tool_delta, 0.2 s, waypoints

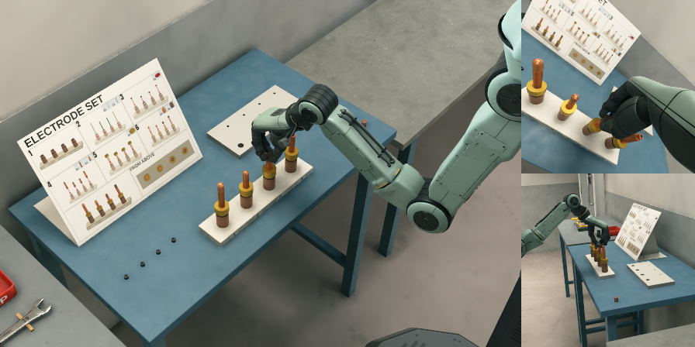R 26 1262 1219, 1 100 0, -73 1 69, 3, tips 20 45 148, 32 66 149, 7 68 150, -13 52 67. Base. Camera 1402, 0 74 68, 100 0 0

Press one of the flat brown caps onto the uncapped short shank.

R500501496499500500501t500500500i500501500m500501500r500500500 B500500500
